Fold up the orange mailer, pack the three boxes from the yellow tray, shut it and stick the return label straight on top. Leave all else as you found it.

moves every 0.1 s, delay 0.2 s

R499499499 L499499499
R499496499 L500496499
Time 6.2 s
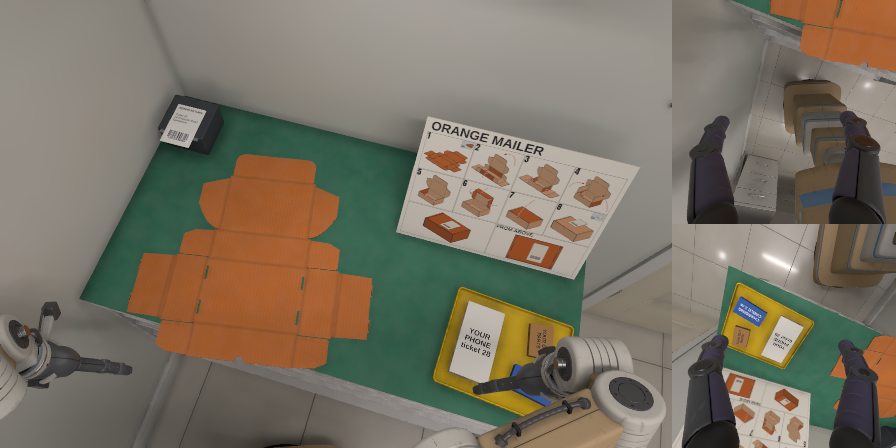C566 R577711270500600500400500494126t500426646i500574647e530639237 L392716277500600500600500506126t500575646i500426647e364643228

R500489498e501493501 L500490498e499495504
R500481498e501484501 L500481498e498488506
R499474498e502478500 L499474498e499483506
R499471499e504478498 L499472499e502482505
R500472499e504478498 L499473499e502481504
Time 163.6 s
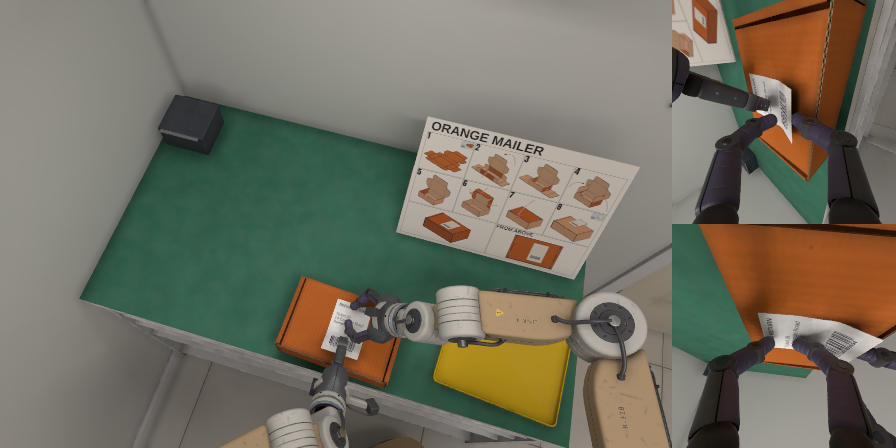C566 R509751310450582527466510406019t500481646i500517646e596677285 L502748291514569571477572434015t500516646i500484646e439692228

hold
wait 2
Ri500519506
hold
L498500498
hold
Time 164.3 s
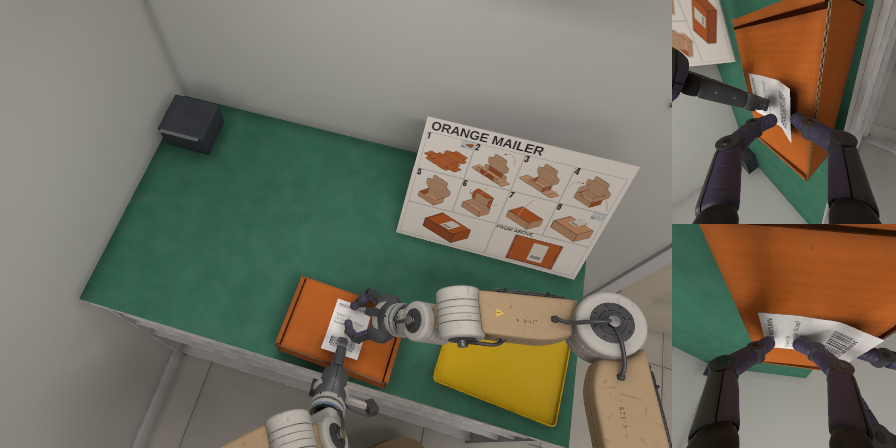C566 R509751310450582527466510406020t500481646i500518646e596677285 L502748291514569571477572434015t500516646i500484646e439692228

Ri500519505
hold
Ri500520505
L499498498t500507500i500493500
L497497492t500514500i500486500
L494495484t500513500
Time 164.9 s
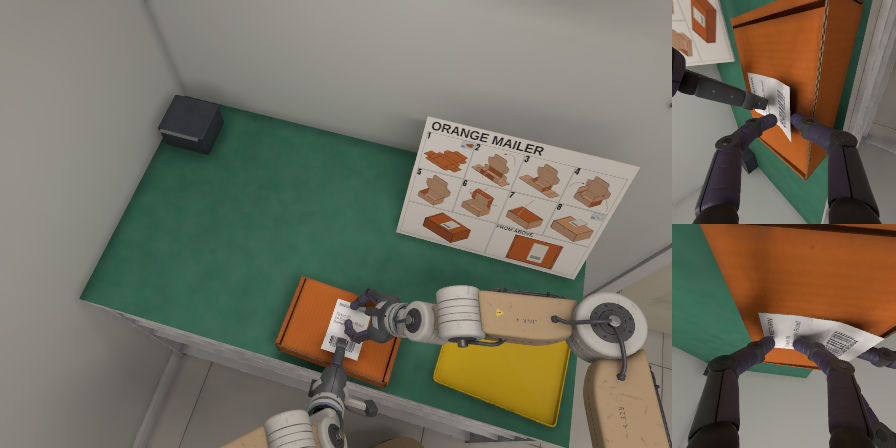C566 R509751310450582527466510406020t500481646i500518646e596677285 L502749290514569571477572434015t500516646i500484646e438693228

R501506497 L490490475
R500500495 L487486471t500508501e489484499
R497494488i500519505 L480483479500500500500e483475497
R494489480 L473482489t500501500e475476492
R492491475i500509502 L468483499
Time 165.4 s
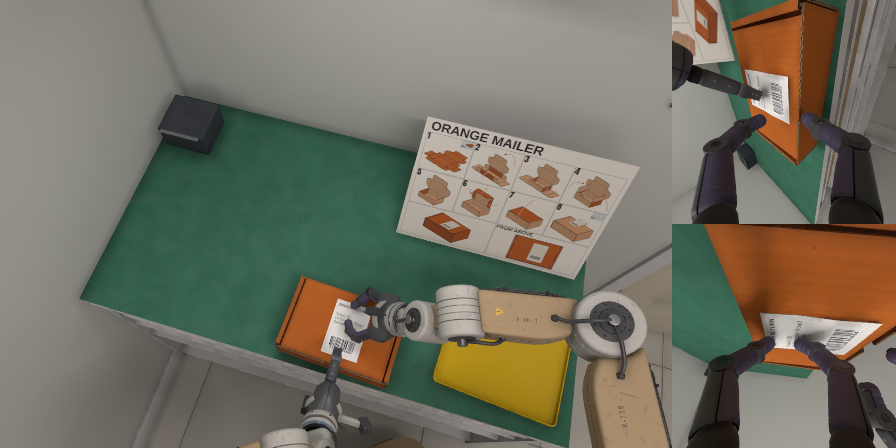C566 R509750310451583527466510406025t500481646i500523649e596676285 L497744281515569571477572435043t500531646i500471646e433687227

R492495475i500490498 L465484506t500499500
R494505480501500499500i500484496 L464487512
R496510486i500484496e490503500 L464488515
R498512493500500500500i500491497 L466488516e476504480
R500510497499500501500 L468488516
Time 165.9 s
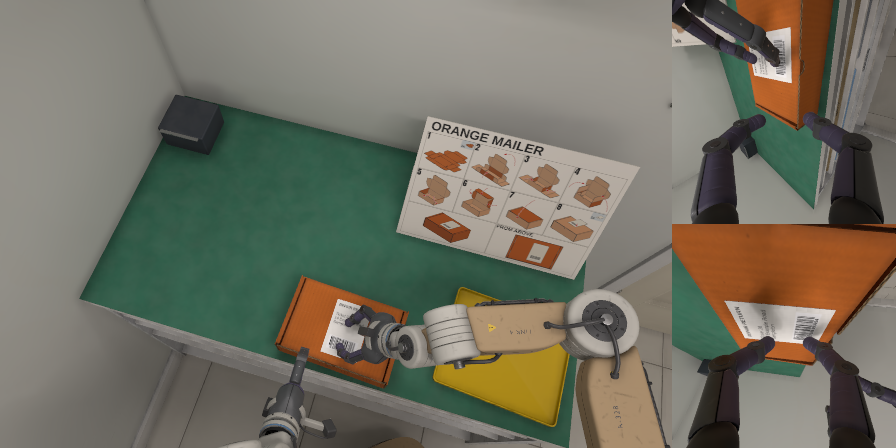C566 R506748300452583528466512406030t500481646i500528650e592675285 L482738283514569571477572435043t500531646i500471646e420683220

R502508500496500501500 L475492512
R503507502494500501500 L484495508
R503506502494500501500 L493497504
R503506501495500501500t500499500
hold
